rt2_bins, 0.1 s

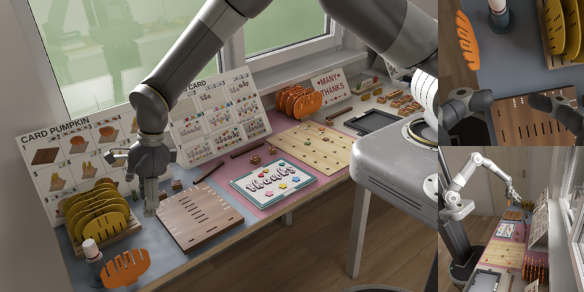R 421 569 161, 4 27 -96, 99 -17 -1, 42, tips 0 -34 158, 30 118 163, 0 31 161, -30 122 160. Base. Camera -277 681 701, 78 -37 -51, -48 -87 -10

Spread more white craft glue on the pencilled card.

0 128 150 128 132 126 100 185 128 128 128 128 128 128 128 128 128 128 128 128 128 128 128
